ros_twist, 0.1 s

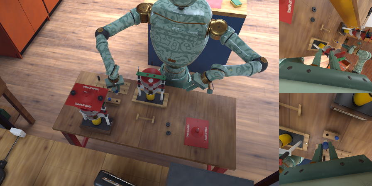R 537 -261 158, 0 0 -100, 62 -78 0, 19. L 445 172 281, 25 -64 -73, 26 -68 69, 24. Base. Camera 1258 235 1365, -52 -24 -82, -38 93 -3

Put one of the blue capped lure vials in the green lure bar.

right_twist: {linear: {x: -0.042, y: 0.070, z: 0.225}, angular: {x: 0.00, y: 0.00, z: 0.00}}
right_gripper: {position: 0.015}
left_twist: {linear: {x: 0.000, y: 0.000, z: 0.000}, angular: {x: 0.00, y: 0.00, z: 0.00}}
left_gripper: {position: 0.024}
cmd_vel: {linear: {x: 0.000, y: 0.000}, angular: {z: 0.00}}
